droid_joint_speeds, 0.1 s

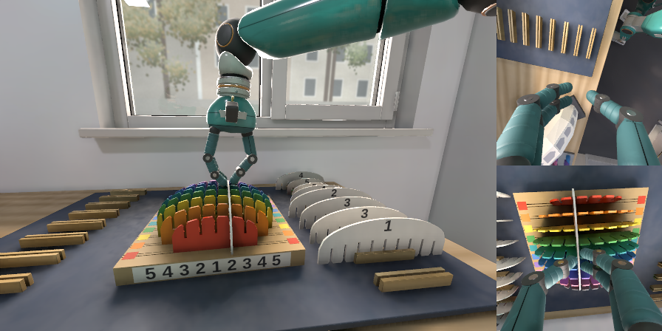R joints 119 19 -78 66 98 -85 -37, 508 126 127, -3 7 -100, -33 94 8, 5, tips 0 -12 145, 12 10 147, -12 10 147. L joints 126 143 -80 130 -69 103 -138, 243 477 259, 5 2 -100, -90 -44 -6, 20, tips 0 19 145, 12 -18 147, -12 -18 147. Torso joints 400. Base. Head 12 12. Camera 189 19 220, 96 20 -21, 21 -98 0

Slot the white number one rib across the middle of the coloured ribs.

[0.00, 0.00, 0.00, 0.00, 0.00, 0.00, 0.00, 0.95, 0.000, 0.000, 0.000, 0.000, 0.009, 0.000, 0.000, 0.010, 0.000, 0.00, 0.00, 0.00, 0.00, 0.00, 0.00, 0.00, 0.84, 0.000, 0.000, 0.000, 0.000, 0.000, 0.000, 0.000, 0.000, 0.000, 0.000, 0.000, 0.000, 0.00, 0.00, 0.00]
